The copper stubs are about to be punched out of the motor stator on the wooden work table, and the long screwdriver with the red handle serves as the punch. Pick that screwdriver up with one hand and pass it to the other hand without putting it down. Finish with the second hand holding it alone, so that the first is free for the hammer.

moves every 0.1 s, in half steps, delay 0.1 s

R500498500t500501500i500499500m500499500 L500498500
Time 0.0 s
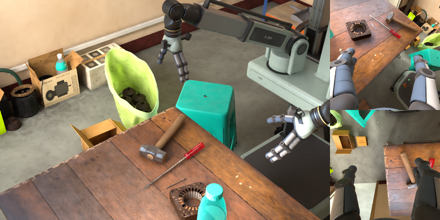C538 R508730607499600500560500420126t500425646i512574647m488574647e529680618 L584730507429567521515485598126t500575645i512426647m488426647e638697515

R498498494498508501500t500512500i500488500m500488500
R495500487494520502500
R498502477492538503500t500510499i500490499m500490499
R509504471491556499500t500507499i500490499m500490499
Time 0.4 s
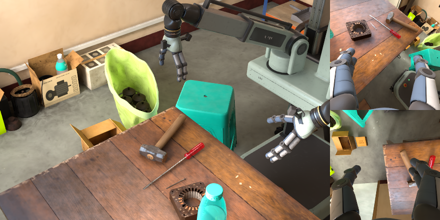C538 R508731606499600498555499417109t500436646i512562647m488562647e529680617 L584730507429567521515485598126t500575645i512426647m488426647e638697515

R519506463490572495500t500506500i500489500m500489500
R523508453487584494500t500506500i500488500m500488500
R524512438485592495500t500506500i500488500m500488500
R524514427483596495500t500507500i500488500m500488500
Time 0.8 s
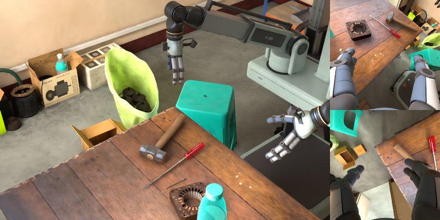C538 R511732599499600493518493402089t500444646i512549647m488549647e531681615 L584730507429567521515485598126t500575645i512426647m488426647e638697515

R525516418483598495500t500508500i500488500m500488500
R527518416484598497500t500509500i500495500m500495500
R528520413484598497500t500509500i500495500m500495500
R529522411484596497500t500509500
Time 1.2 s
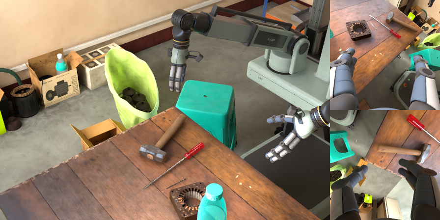C538 R515735586494599486464485408068t500453646i512538647m488538647e536684608 L584730507429567521515485598126t500575645i512426647m488426647e638697515

R529524411482596498500t500504500i500499500m500499500
R530526412482598498500t500507499i500492499m500492499
R528528413482598498500t500504500i500499500m500499500
R529530415483598495500t500510499i500493499m500493499
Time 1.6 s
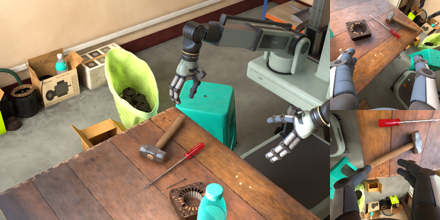C538 R519739571487597482421479442055t500461645i512533646m488533646e544688598 L584730507429567521515485598126t500575645i512426647m488426647e638697515

R528532413483598495500t500501500i500503500m500503500
R529536415483598495500
R527538416484598497500
R524542421484596497500
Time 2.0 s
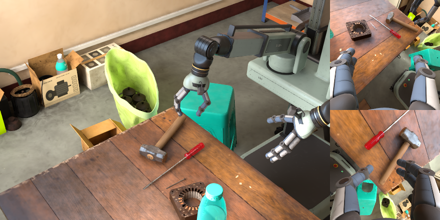C538 R524745557479596483403478495053t500464645i512535646m488535646e551693586 L584730507429567521515485598126t500575645i512426647m488426647e638697515

R521544429484592497500
R517544436485588499500
R513542448487576498500
R510540458489564498500
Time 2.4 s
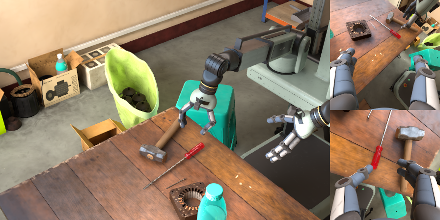C538 R527752545472595488413480546055t500464645i512535646m488535646e558700573 L584730507429567521515485598126t500575645i512426647m488426647e638697515

R506538470491550499500
R503534480494536500500
R502528487496522499500
R500520494
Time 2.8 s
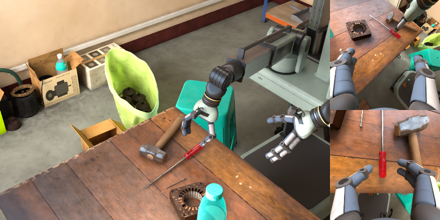C538 R528759540470595492429484569055t500464645i512535646m488535646e560705565 L584730507429567521515485598126t500575645i512426647m488426647e638697515

R497512499
hold
hold
hold
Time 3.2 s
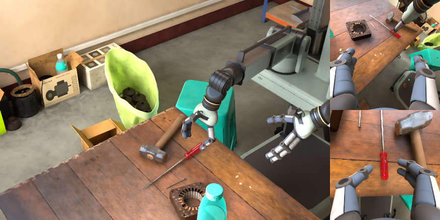C538 R528761539470595492431484571055t500464645i512535646m488535646e560708565 L584730507429567521515485598126t500575645i512426647m488426647e638697515

hold
hold
hold
R501496502
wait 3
R498500501t500501500i500499500m500499500 Lt500499500i500501500m500501500
R498506501t500507500i500494500m500494500 Lt500488500i500512500m500512500
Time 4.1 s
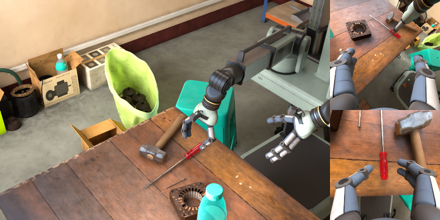C538 R528761539470595492431484571055t500464645i512535646m488535646e560708565 L584730507429567521515485598126t500575645i512426647m488426647e638697515

R496514499t500508499 Li500512500m500512500
R496528499t500504500i500496500m500496500 Lt500490500i500511500m500511500
R493538498502502499500t500504500i500496500m500496500 Lt500493500i500511500m500511500
R493544498i500496500m500496500 Lt500494500i500510500m500510500
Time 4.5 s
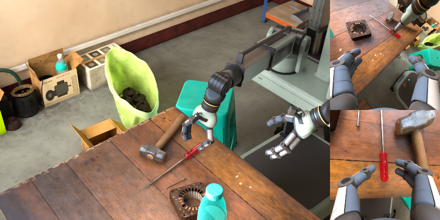C538 R527764539470595492431484571043t500470645i512530646m488530646e559709565 L584730507429567521515485598106t500562646i512440647m488440647e638697515

R493542498i500496500m500496500 Lt500494500i500504500m500504500
R496536499t500511497i500492498m500492498 Lt500494500i500503500m500503500
R496528499t500501500i500498500m500498500 Lt500501500i500503500m500503500
R498520501t500508498i500494499m500494499 Lt500491501i500512500m500512500
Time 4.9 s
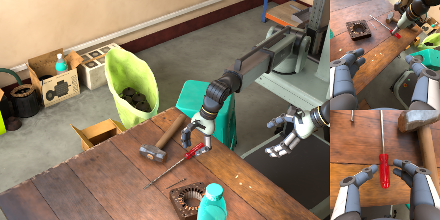C538 R526770539470595493432484571030t500477644i512524645m488524645e558715564 L584730507429567521515485598091t500555646i512447647m488447647e638697515

R498514501t500496502i500502501m500502501 Lt500497500i500501500m500501500
Lt500490500i500506500m500506500
Rt500495502 Lt500501499i500495500m500495500
hold
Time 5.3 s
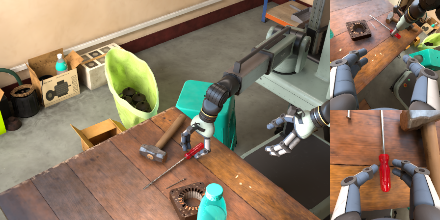C538 R526773539470595493432484571032t500476645i512524646m488524646e558718564 L584730507429567521515485598078t500549646i512453647m488453647e638697515

Rt500504500i500496500m500496500 Lt500504499
Rt500505500
Rt500505500i500496500m500496500
Rt500505500i500496500m500496500
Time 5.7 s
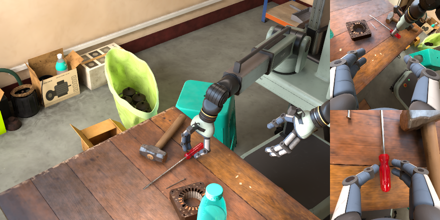C538 R526773539470595493432484571026t500479645i512522646m488522646e558718564 L584730507429567521515485598086t500552645i512449647m488449647e638697515

Rt500505500i500496500m500496500
Rt500499500i500496500m500501500
Rt500499500i500496500
Ri500499501
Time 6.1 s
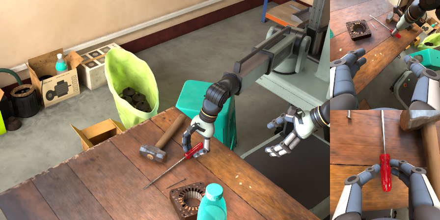C538 R526773539470595493432484571023t500480646i512518646m488521647e558718564 L584730507429567521515485598087t500552645i512449647m488449647e638697515

Rt500513496i500493498m500491498
Rt500524489i500485493m500482494
Rt500531484i500477489m500476491
Rt500528484
Rt500528485m500476490
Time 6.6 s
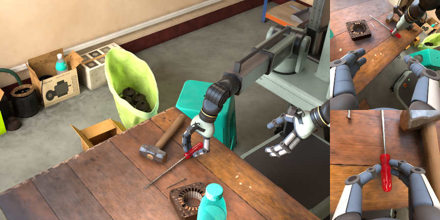C538 R526773539470595493432484571018t500484645i512517646m488520646e558718564 L584730507429567521515485598087t500552645i512449647m488449647e638697515

Ri500477489
Rt500527486
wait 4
L501496502
hold
hold
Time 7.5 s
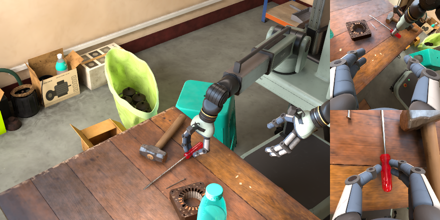C538 R526773539470595493432484571017t500484644i512517646m488520646e558718564 L584730507429567521515485598087t500552645i512449647m488449647e638697515

hold
R500490500 L486500507504496499500t500491500i500505499m500505499
R500480500 L471500513507492495500t500485500i500511499m500511499
R501462502497498499500 L450500520516486490500t500488500i500511500m500511500
R501446504492496495500 L436498523520480486500i500512500m500512500
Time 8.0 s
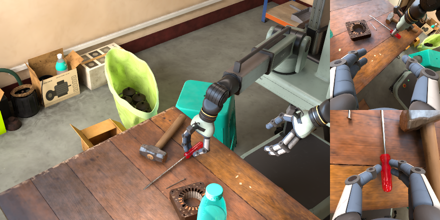C538 R526772539470595493432484571017t500484644i512517646m488520646e558717564 L582730508429568521513483598074t500545645i512453646m488453646e637697516

R503434508484494487500 L429496526526476484500i500512500m500512500
R504428511475492479500 L429494526530474483500t500489500i500512500m500512500
R505428513470490475500 L432492525531472480500t500489500i500512500m500512500
R504432516464488473500 L435490521531470480500t500488500i500505500m500505500
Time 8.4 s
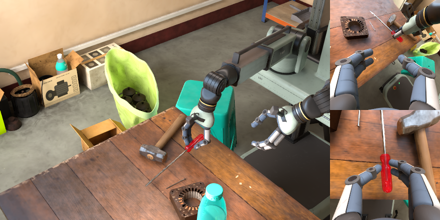C538 R526763539476596486429493570017t500484644i512517646m488520646e556709568 L572730512433571522500470595052t500537646i512468646m488468646e626695518

R506436517464486471500 L437490521531470480500t500495500i500505500m500505500
R509440520462486471500 L440492522532470482500
R513440523462486471500 L442492521532472482500t500491497i500509498m500509498
R513442525464486471500 L442492521531472480500t500495499i500502499m500502499
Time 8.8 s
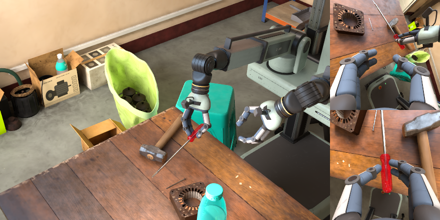C538 R528752541494594465425518564017t500484644i512517646m488520646e548702580 L561728515437574524480454587034t500526646i512475647m488475647e614692519

R517444528466488472500 L442492521531472480500t500501500i500499500m500499500
R519448529470490475500 L439494520531470480500i500497501m500497501
R521458528476492481500 L437496521531470480500t500503501
R519468523483494487500 L436496523532470482500
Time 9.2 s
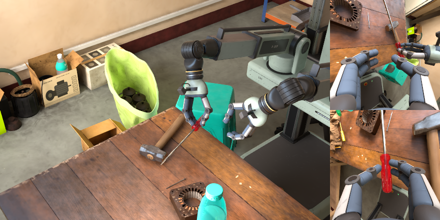C538 R531743545511585448426542553017t500484644i512517646m488519646e542699593 L552728519441576528461443572030t500524645i512477646m488477646e603690519

R512482515491496493500 L431500525532470482500
Rt500526487 L427506529532472482500
L424518532526476484500
L427530533521482488500
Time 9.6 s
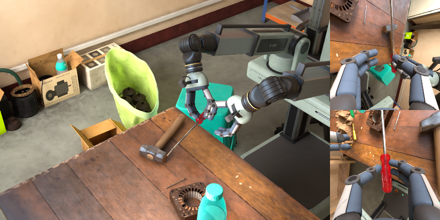C538 R533739548517580442427550547017t500484644i512517646m488519646e541698598 L540728523445577532444437553031t500525645i512476646m488476646e592690519

L441534530512488493500
L460530523
L479518512502498499500
hold
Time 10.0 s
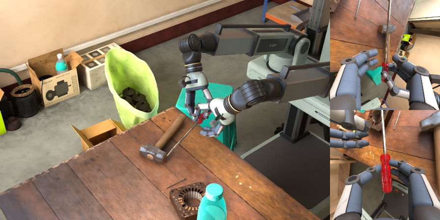C538 R533739548517580442427550547017t500484644i512517646m488519646e541698598 L530733528446577535436436542031t500525645i512476646m488476646e581694521

hold
hold
R501498502498500501500
hold
hold
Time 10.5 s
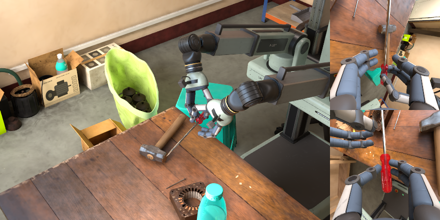C538 R533739548517580442427550547017t500484644i512517646m488519646e541698598 L529734528446577535436436542031t500525645i512476646m488476646e580695522

hold
L497502503t500495500i500504500m500504500
L494508507498498501500
Ri500477489m500475489 L490516512497498503500t500495500i500504500m500504500
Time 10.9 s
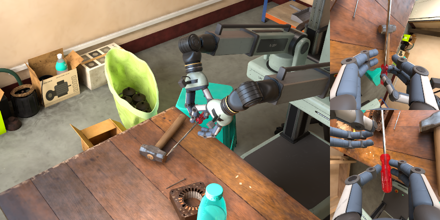C538 R533740548517580442427550547017t500484644i512517646m488519646e541698599 L529734529446577535436436542027t500523645i512478646m488478646e580695522

L486520514496498506500t500495500i500504500m500504500
L486520514496498506500t500496500i500504500m500504500
L487518511t500499500i500501500m500501500
L490514508t500497499i500502499m500502499
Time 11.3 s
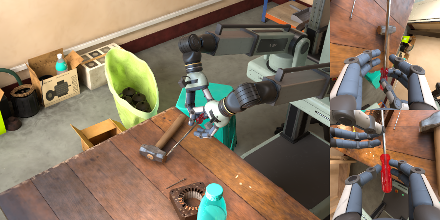C538 R533740548517580442427550547017t500484645i512517646m488519646e541698599 L526738530444576533437435542017t500517645i512483646m488483646e580698525

L493510505t500499500i500502500m500502500
L497504503t500497499i500502500m500502500
L499500503t500494498i500504499m500504499
Lt500501500i500499500m500499500
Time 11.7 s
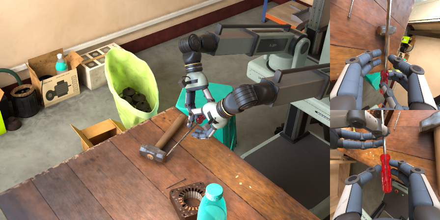C538 R533740548517580442427550547017t500484645i512517646m488519646e541698599 L525740531444576532437435543013t500515645i512484646m488484646e579700526

Lt500499500i500501500m500501500
Lt500497499i500503499m500503499
Lt500492497i500506498m500506498
Lt500498501i500503501m500503501
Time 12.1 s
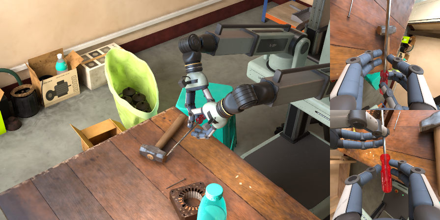C538 R533740548517580442427550547017t500484645i512516646m488519646e541698599 L525740531444576532437435543008t500512644i512487645m488487645e579700526

Lt500505503
R500496500 Lt500506502i500496501m500502501
Lm500504501
Li500497500m500505500
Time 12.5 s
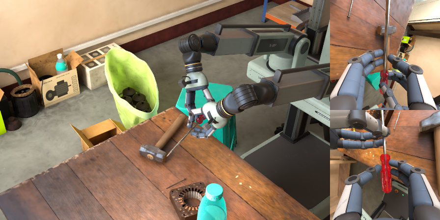C538 R533739548517580442427550547017t500484645i512516646m488519646e541698599 L525740531444576532437435543009t500515645i512487646m488489646e579700526

Lm500505500
Lt500498500i500501500m500502499
Lt500495498i500504499m500503498
Lt500491497i500506498m500506497
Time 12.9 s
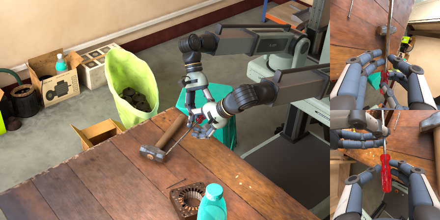C538 R533739548517580442427550547017t500484645i512516646m488519646e541698599 L525740531444576532437435543008t500515645i512486646m488492647e579700526

Lt500492497i500506498m500507497
Lm500508497
Li500503499m500509496
Lt500494497
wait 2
Rt500513495i500488496m500487496
Rt500501500i500499500m500499500
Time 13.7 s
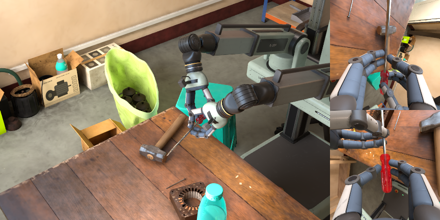C538 R533739548517580442427550547017t500484645i512516646m488519646e541698599 L525740531444576532437435543003t500512644i512491645m488492646e579700526

Rt500498500i500502500m500502500
Rt500497500i500503500m500503500
hold
hold
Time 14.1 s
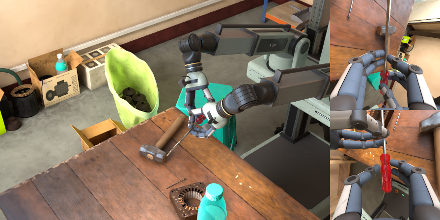C538 R533739548517580442427550547022t500481645i512519646m488521646e541698599 L525740531444576532437435543003t500511644i512491645m488492646e579700526

Rm500499500
hold
R501496502t500488500i500512500m500510500 Lt500494498i500504498m500508497
R498490507t500475500i500524500m500522500
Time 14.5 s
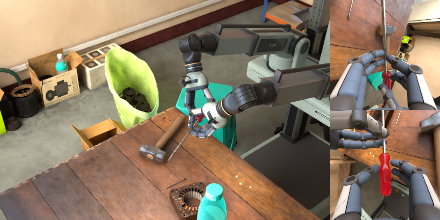C538 R533739548517580442427550547024t500480645i512520646m488522646e541698599 L525740531444576533437435543002t500511644i512490645m488493646e579700526

R495480517t500477500i500523500m500522500
R491468529t500485500
R487456541503502503500
R484446555509504507500
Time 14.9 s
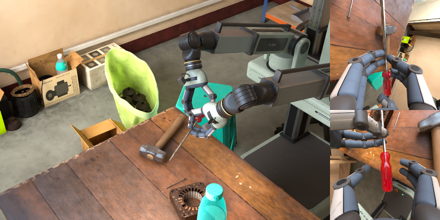C538 R533737550517580442427550547070t500456646i512543647m488543647e541696600 L525740531444576532437435543002t500512644i512491645m488493646e579700526

R482444562516508515500
R482448562523510521500
R485456557527514526500
R486464554530514530500
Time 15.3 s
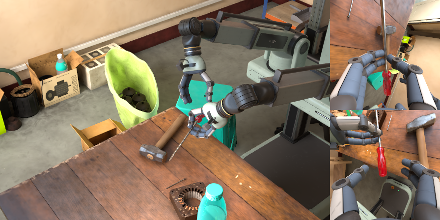C538 R530729560510584447426541553074t500454646i512545646m488545646e542687606 L525740531444576532437435543002t500512644i512491645m488493646e579700526

R485468552530516530500
R484470555530516530500
R484472555529516528500
R484474555527514526500
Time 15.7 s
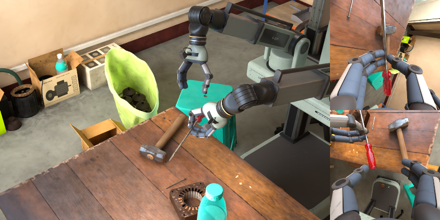C538 R526724569491592462426519564074t500454646i512545646m488545646e549679606 L525740531444576533437435543002t500512644i512491645m488493646e579700526

R486480548523510521500
R487484541517508517500
R491488529
hold
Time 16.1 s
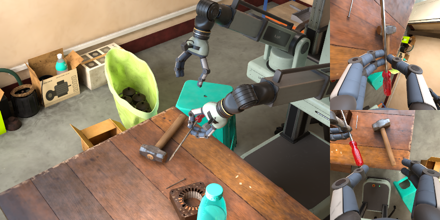C538 R524720577477594475429501570074t500454646i512545646m488545646e554675606 L525740531444576532437435543002t500512644i512491645m488493646e579700526

hold
R499498503
hold
hold
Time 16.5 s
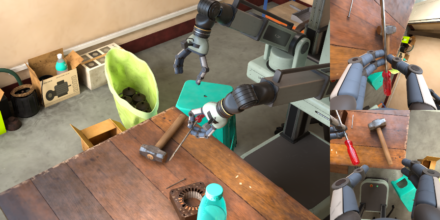C538 R523719579474594477430498571074t500454646i512545646m488545646e555675607 L525740531444576532437435543002t500512644i512491645m488493646e579700526

hold
hold
hold
hold
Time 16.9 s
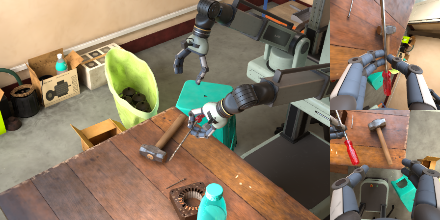C538 R523719579474594477430498571074t500454646i512545646m488545646e555675607 L525740531444576532437435543002t500512644i512491645m488493646e579700526

hold
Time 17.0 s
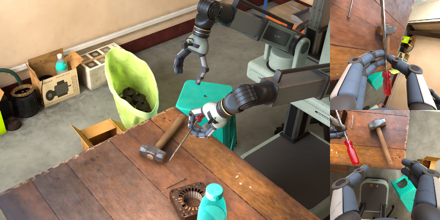C538 R523719579474594477430498571074t500454646i512545646m488545646e555675607 L525740531444576532437435543002t500512644i512491645m488493646e579700526

hold
hold
hold
hold
hold
hold
Lt500495498i500505498
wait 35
Lt500495499i500506498
hold
hold
Lt500493498
hold
hold
Lt500492497i500504498m500508497
hold
Lt500494497i500500501
Lm500504499
hold
Lt500495498i500501500
Lm500505498
hold
hold
Lt500495498
hold
hold
Li500502500
hold
hold
Lm500504498
hold
hold
hold
hold
hold
hold
hold
Lt500496497
done
